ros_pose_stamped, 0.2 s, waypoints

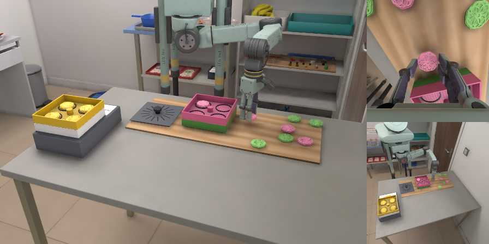R 567 289 59, 0 0 -100, 87 -50 0, 49. Base. Camera 1719 247 656, -86 -16 -49, -17 99 -2
pose: {position: {x: 0.5669, y: 0.2890, z: 0.0590}, orientation: {x: 0.866, y: 0.500, z: 0.001, w: 0.001}}
gripper: {position: 0.0485}
base: {forward: 0.0000, left: 0.0000, turn_left: 0.000}

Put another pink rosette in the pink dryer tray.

pose: {position: {x: 0.5603, y: 0.2749, z: 0.0946}, orientation: {x: 0.891, y: 0.453, z: 0.001, w: 0.001}}
gripper: {position: 0.0469}
base: {forward: -0.0001, left: 0.0002, turn_left: 0.000}
